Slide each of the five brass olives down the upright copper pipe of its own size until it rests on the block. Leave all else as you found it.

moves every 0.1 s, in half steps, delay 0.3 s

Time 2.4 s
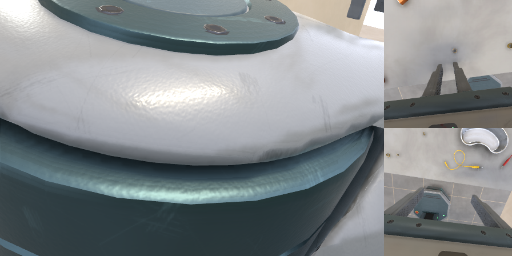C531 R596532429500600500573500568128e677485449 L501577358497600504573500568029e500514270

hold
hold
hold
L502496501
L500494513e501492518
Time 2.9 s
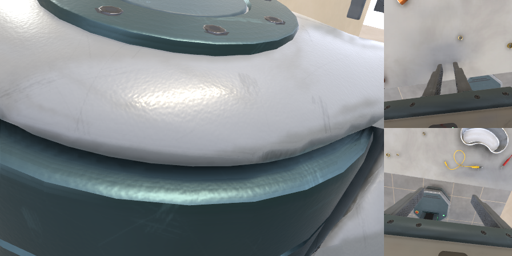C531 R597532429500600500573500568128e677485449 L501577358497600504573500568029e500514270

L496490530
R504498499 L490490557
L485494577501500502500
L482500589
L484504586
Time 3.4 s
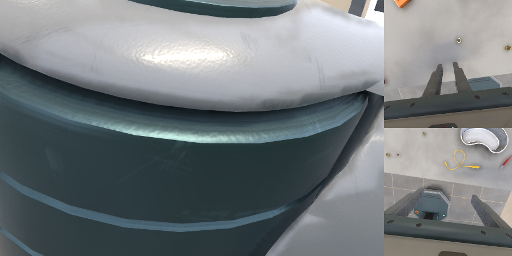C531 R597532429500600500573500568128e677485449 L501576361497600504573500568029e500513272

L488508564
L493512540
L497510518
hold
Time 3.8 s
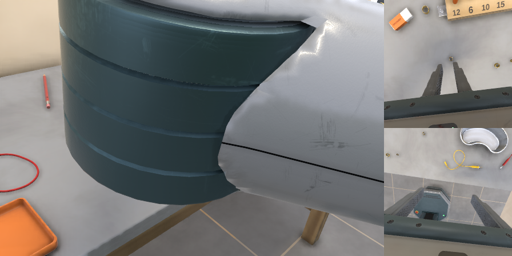C531 R597532430500600500573500568128e677485449 L497576375497600503573500568029e501513286

R501498498
hold
hold
L501522498
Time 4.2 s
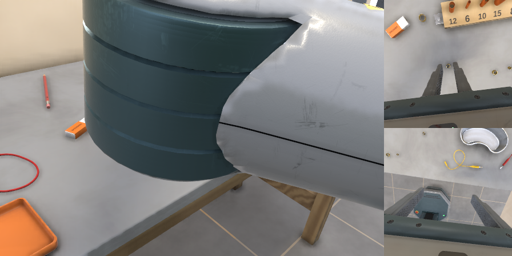C531 R597532429500600500573500568128e677485449 L497578379496600504573500568029e502514291

L503542497e499520502
L503544497e499516504
L503524497e500510506
L501508498
hold
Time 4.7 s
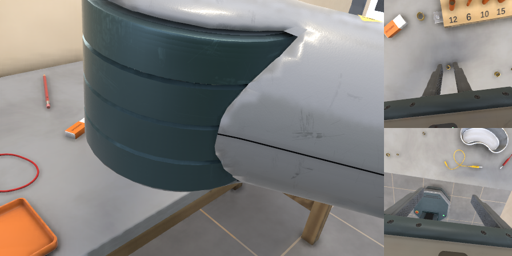C531 R597532429500600500573500568128e677485449 L497582379496600504573500568029e502515291

hold
L502498499500500500471
hold
hold
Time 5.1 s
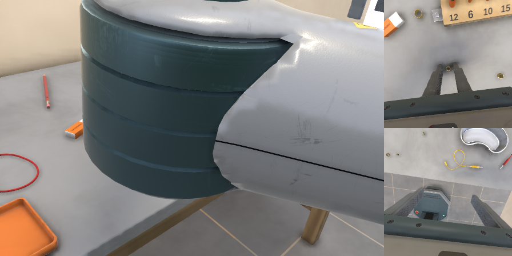C531 R597532429500600500573500568128e677485449 L497584378496600504573500568029e502516290

hold
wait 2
L502470499
L501440504
L499414523
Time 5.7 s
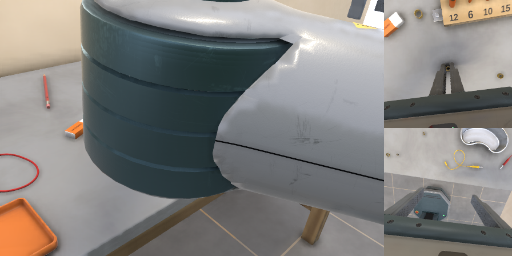C531 R597532429500600500573500568128e677485449 L497584379496600504573500568011e502516291

L496410549
L491430584
L488460608e542478621
L484484623e554492641
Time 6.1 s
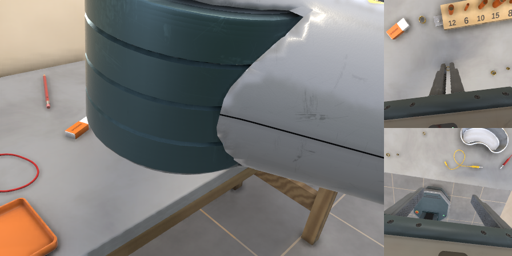C531 R597532429500600500573500568128e677485449 L496575381496600504574500568011e502513292

L483496626e565496643
L484500622
L485502613
L489506589
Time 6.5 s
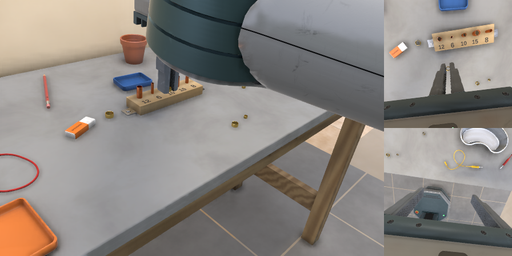C531 R597532430500600500573500568128e677485449 L494568399497600503573500568011e508509310

L493512560
L494512531
L497506511
hold
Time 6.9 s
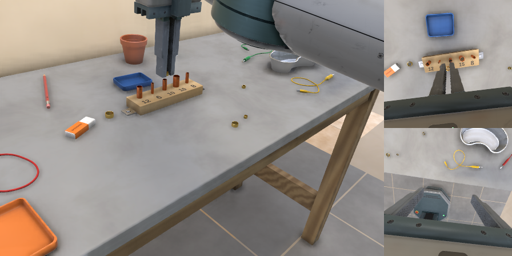C531 R597532430500600500573500568128e677485449 L492569417497600503573500568011e522509333

hold
hold
hold
hold
L503500495
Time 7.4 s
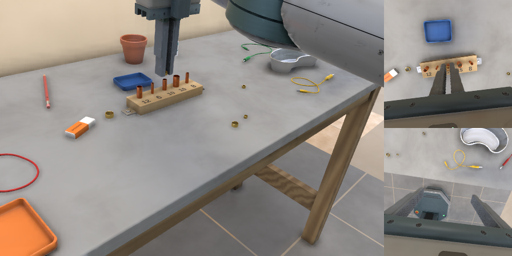C531 R597532429500600500573500568128e677485449 L491570420496600504573500568011e526510338

hold
hold
L501498496
hold
hold
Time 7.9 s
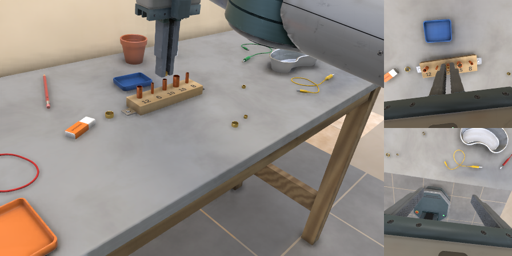C531 R597532430500600500573500568128e677485449 L491570420496600504573500568011e526511338

hold
L503506495
L503512495
L503516495
L503514497
L503508497
hold
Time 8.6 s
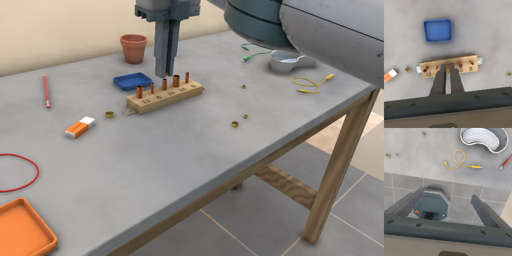C531 R597532430500600500573500568128e677485449 L491571420496600504573500568011e525511338

hold
hold
hold
hold
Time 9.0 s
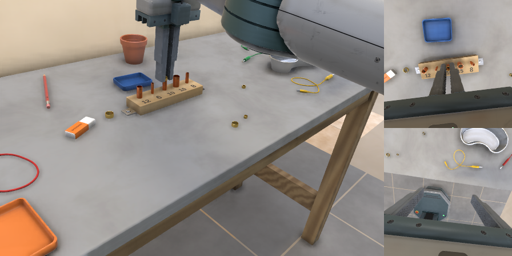C531 R597532429500600500573500568128e677485449 L491573420496600504573500568011e525512337

hold
hold
L503496495
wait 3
L503516495
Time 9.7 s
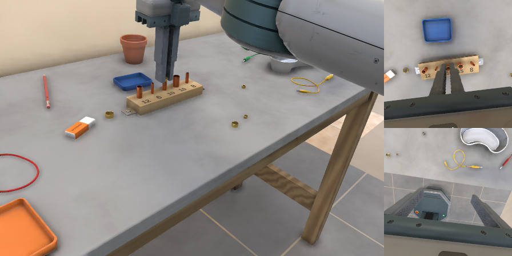C531 R597532430500600500573500568128e677485449 L491573420496600504573500568011e525512337

L503532495
L503536495
L503526495
hold
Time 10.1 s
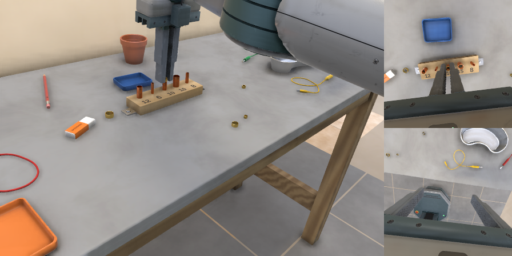C531 R597532429500600500573500568128e677485449 L491574420496600504573500568011e524512337

hold
hold
L503498495500500500510
L503498495500500500507
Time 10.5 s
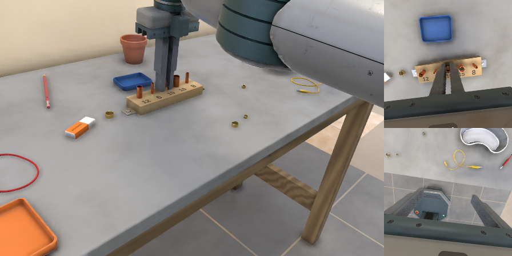C531 R597532430500600500573500568128e677485449 L491579420496600504573500568011e524515336

L501492496
L501464498
L505434496
L526428482e493456483
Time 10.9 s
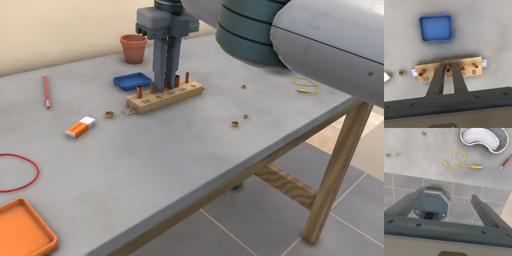C531 R597532429500600500573500568128e677485449 L491579419496600504573500568018e523515336

L552444464500500500513e469464451
L577468444e450474423
L593484433
L601494426
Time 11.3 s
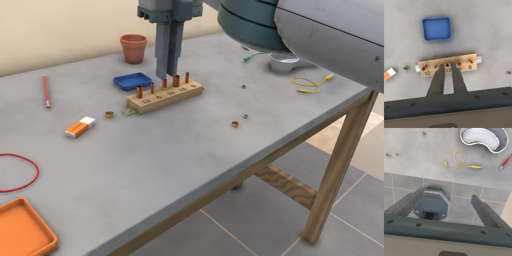C531 R597532430500600500573500568128e677485449 L493570419496600504573500568018e524511336

L606498427
L606502427
L604510430e477500450
L590534438
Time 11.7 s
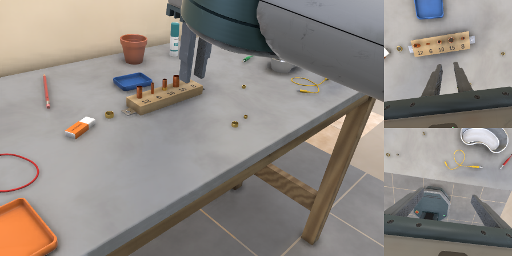C531 R597532429500600500573500568128e677485449 L508567408495600505573501568031e514507321

L573556449
L547564467
L524552482
L508530493
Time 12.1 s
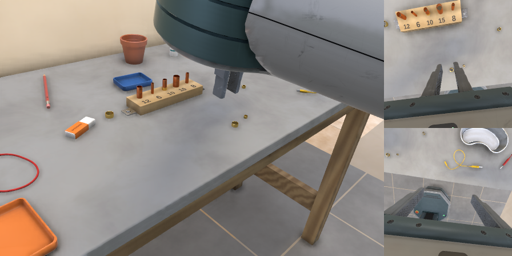C531 R597532429500600500573500568128e677485449 L525570397495600505573501568031e509507311

hold
L503502497
hold
hold
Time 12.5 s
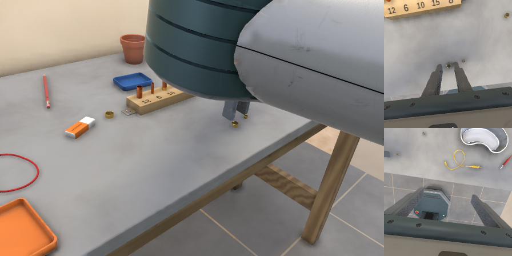C531 R597532430500600500573500568128e677485449 L529578394496600504573500568031e508511309

hold
hold
hold
L501500502
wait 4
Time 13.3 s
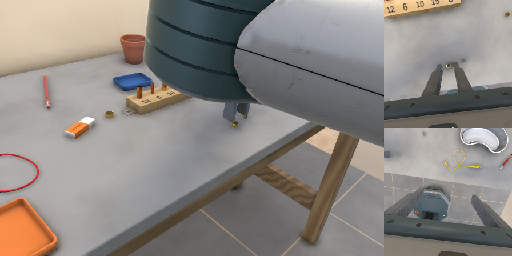C531 R597532429500600500573500568128e677485449 L529579394496600504573500568031e508512309

L501516498
L501534498
L501536498
L500522500
hold
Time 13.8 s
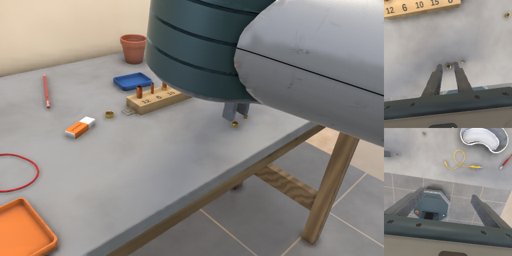C531 R597532429500600500573500568128e677485449 L529579394496600504573500568031e508512310

hold
hold
L501498498500500500469
hold
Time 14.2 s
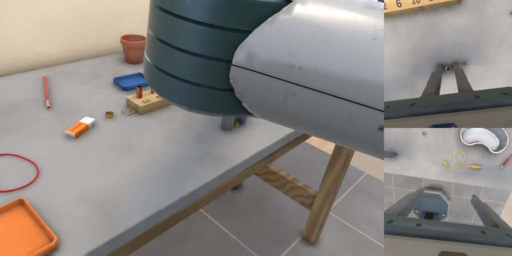C531 R597532429500600500573500568128e677485449 L529584394496600504573500568031e508515310

hold
hold
hold
hold
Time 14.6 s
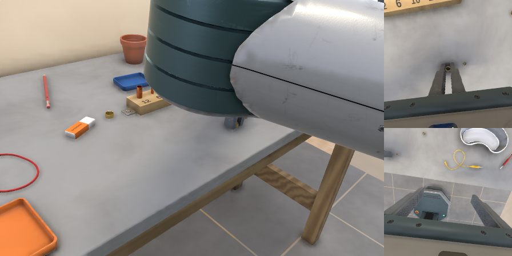C531 R597532429500600500573500568128e677485449 L529584394496600504573500568013e508515310

L501470498
L498442499
L476416505e507454502
L451414512
L421436521
L398464528
L382486531
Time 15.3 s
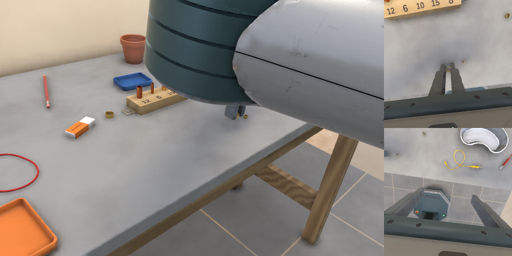C531 R597532429500600500573500568128e677485449 L528577394496600504573500568013e508511309

L376496532
L376498532
L378498532e527506555
L384500530e533504563
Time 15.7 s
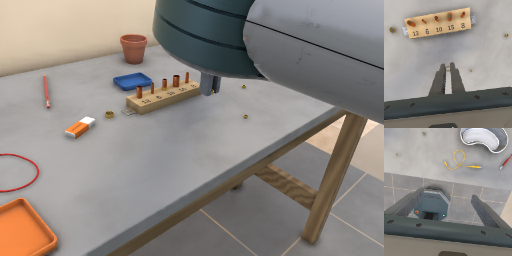C531 R597532429500600500573500568128e677485449 L512569399497600503573500568013e509508312

L390502528
L414508521
L441512513
L468510505
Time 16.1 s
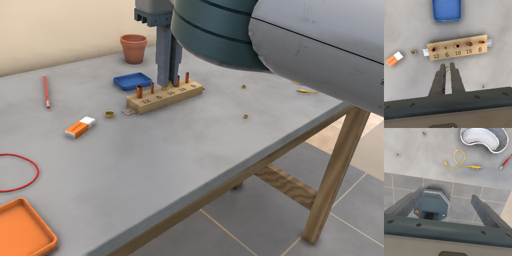C531 R597532429500600500573500568128e677485449 L491569405498600504573499568013e513509320

hold
hold
hold
hold
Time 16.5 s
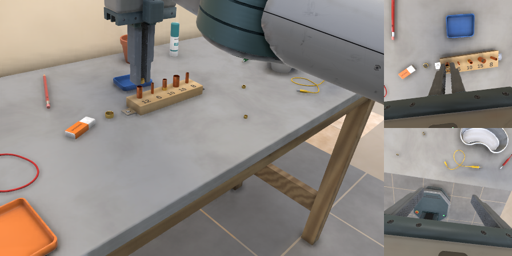C531 R597533430500600500573500568128e677485449 L479570408497600504573500568013e518511328

L503504497
L504510499
L503514497
L503512497
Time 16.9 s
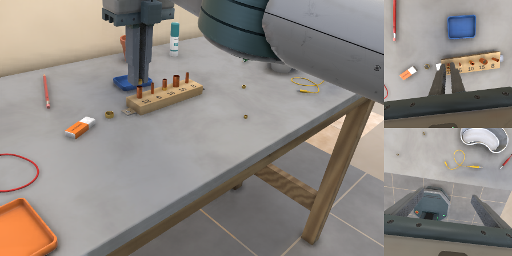C531 R597532429500600500573500568128e677485449 L478571408496600504573500568013e518511329

L501506498
L501502498
hold
hold
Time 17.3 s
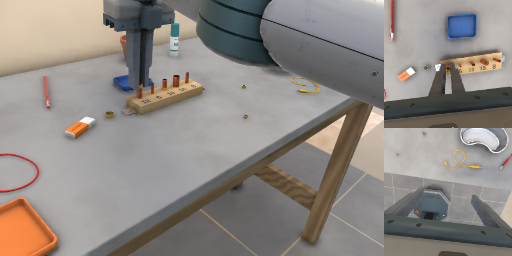C531 R597532429500600500573500568128e677485449 L479573408496600504573500568013e518512328

L501516498
L501532498
L501536498
L501524498
L501512498
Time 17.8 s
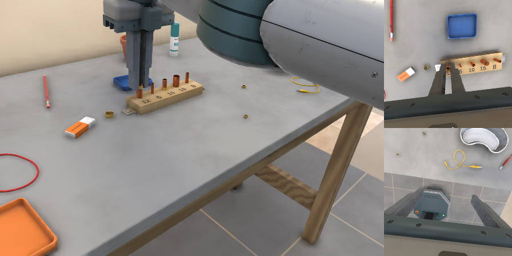C531 R597532429500600500573500568128e677485449 L479574408496600504573500568013e518513329

hold
hold
hold
L501500498500500500510
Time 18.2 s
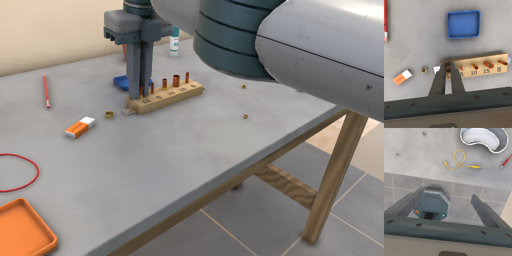C531 R597532429500600500573500568128e677485449 L479579408496600504573500568013e517515328

L501500498500500500508
hold
hold
L501482498
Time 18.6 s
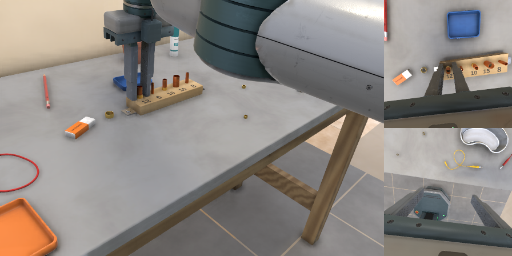C531 R597532429500600500573500568128e677485449 L479579408496600504573500568023e517516328

L501448498
L493428490
L477432471
L459460452500500500505
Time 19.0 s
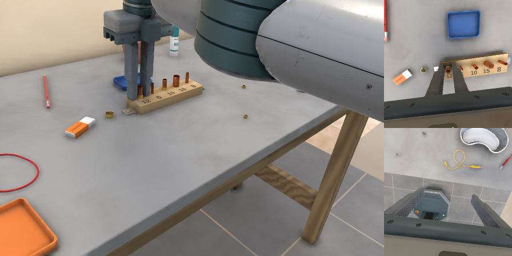C531 R597533430500600500573500568128e677485449 L479578408496600504573500568021e518515328

L442486438e486492475
L440518438
L452546450
L471558465
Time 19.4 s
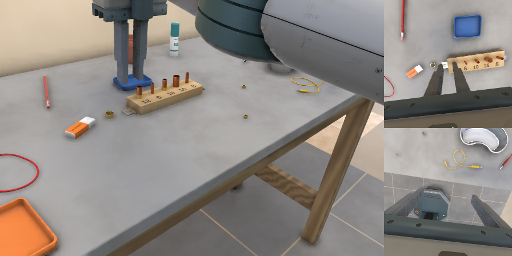C531 R597532429500600500573500568128e677485449 L474568404496600504573500568026e517510327

L486554481
L495536491
L501518496
L503506497
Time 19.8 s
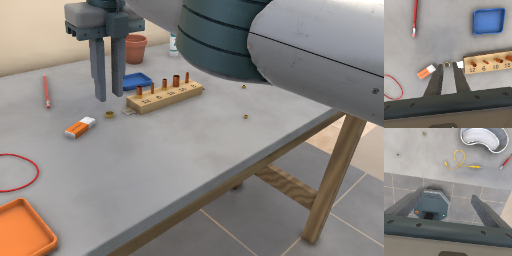C531 R597532429500600500573500568128e677485449 L466576396497600504573500568026e513513321

hold
hold
hold
hold
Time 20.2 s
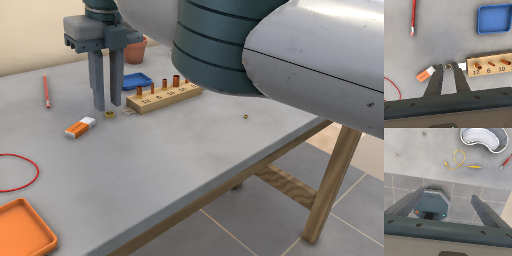C531 R597532429500600500573500568128e677485449 L465579396496600504573500568026e512516320

hold
L503496497
hold
hold
L503498497
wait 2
L503518497
L503534497
L503534497
L502520499
hold
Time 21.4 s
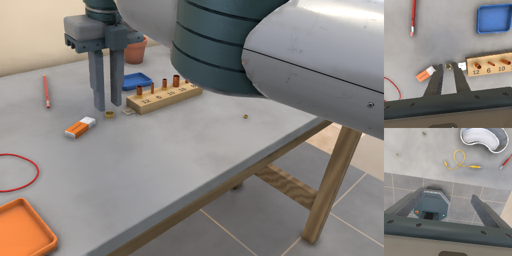C531 R597532429500600500573500568128e677485449 L465579396496600504573500568026e512516320

hold
L503498497
L503498497500500500474
hold
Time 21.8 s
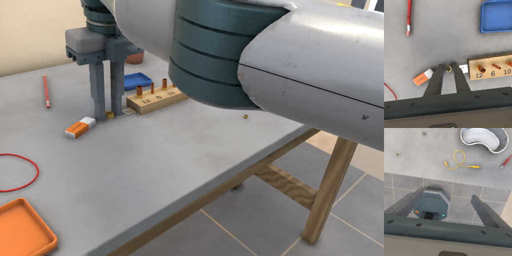C531 R597532429500600500573500568128e677485449 L465584396496600504573500568026e512519320

hold
hold
hold
hold
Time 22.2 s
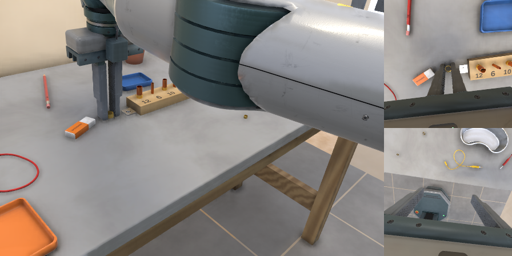C531 R597532429500600500573500568128e677485449 L465584396496600504573500568016e512519319

L503468497
L507440502
L524414518
L547414538
L570436561e540464559
L588466578e547478567
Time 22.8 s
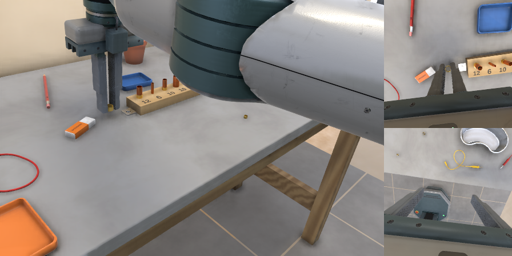C531 R597532429500600500573500568128e677485449 L466579396497600504573500568016e512517320

L596488586
L601496589
L598498586
L592502579
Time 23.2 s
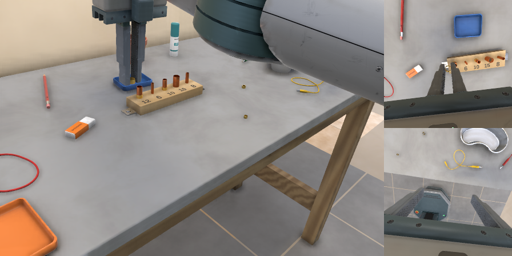C531 R597532429500600500573500568128e677485449 L477569407496600503573500568016e517510327

L570508561
L547512540
L525510520
hold
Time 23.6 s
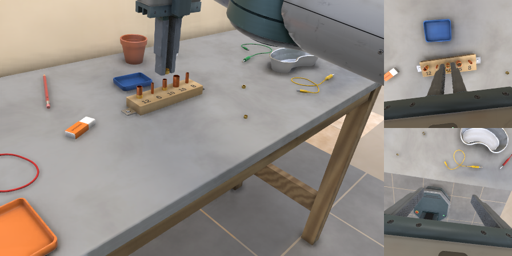C531 R597532430500600500573500568128e677485449 L493569422496600503573500568016e526510339

hold
L503498495
hold
hold
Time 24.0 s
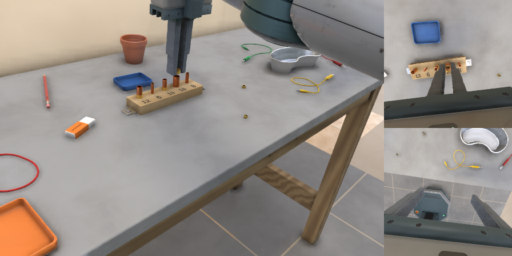C531 R597532430500600500573500568128e677485449 L498571426496600503573500568016e531511344

hold
hold
hold
L500498494
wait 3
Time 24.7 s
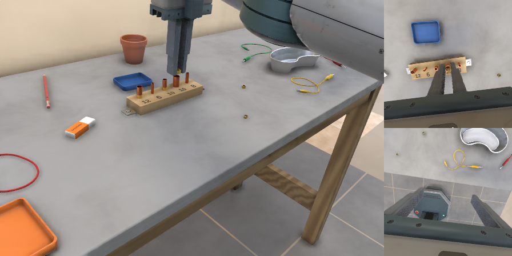C531 R597532430500600500573500568128e677485449 L498571426496600504573500568016e530512343

L503498495
hold
hold
L503502495
L503508495
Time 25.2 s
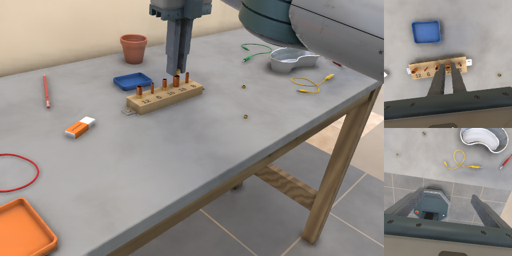C531 R597532430500600500573500568128e677485449 L498571425496600504573500568016e530512343

L503512495
L501512498
hold
hold
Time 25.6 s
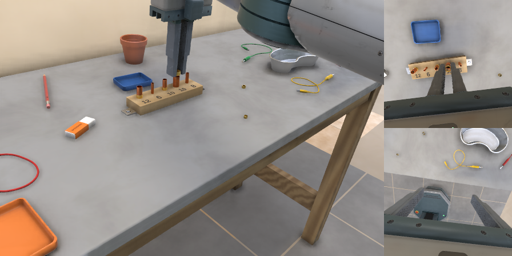C531 R597532430500600500573500568128e677485449 L498572425496600504573500568016e530512343

hold
hold
L501502498
L502500499
hold
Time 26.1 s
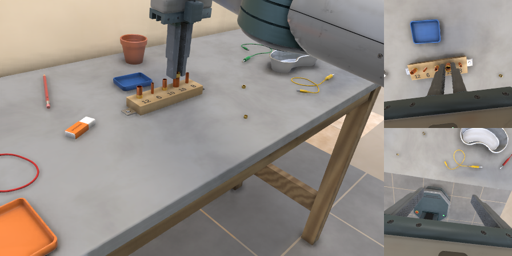C531 R597532429500600500573500568128e677485449 L498573425496600504573500568016e530513343

hold
L501500498
L503502495
hold
hold
